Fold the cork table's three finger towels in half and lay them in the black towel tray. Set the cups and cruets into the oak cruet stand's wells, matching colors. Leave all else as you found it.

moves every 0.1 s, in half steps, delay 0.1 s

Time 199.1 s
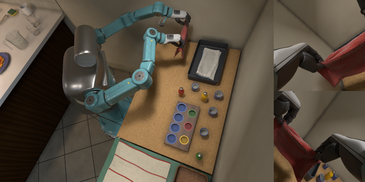C561 R521730441539592504592461489000t514539624i522551626m503551626e463702370 L535729484539592504408538510002t511462624i520446626m503444626e434724512

R519486493501496496500 L517488496501496496500e509486489
R515492494500496497500 L513492498500496497500
L507494498500498497500
R501500498
hold
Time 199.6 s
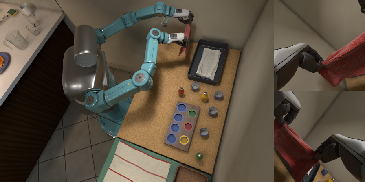C561 R526726440542590506591458493000t514539624i522551626m503551626e464702368 L539726483542590506410542507002t510462624i520446626m503444626e436721509

hold
hold
B503499498
B514496490
B528491478
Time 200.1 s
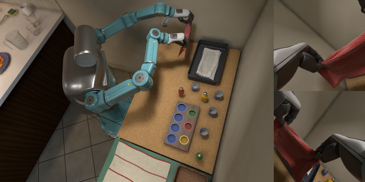C561 R526726439542590506590458493000t514539624i522551626m503551626e464702367 L540726483543590506410542507002t511462624i520446626m503444626e437721509

L507506498 B541487469
B548485464
B548485464
B542487469
B531491477
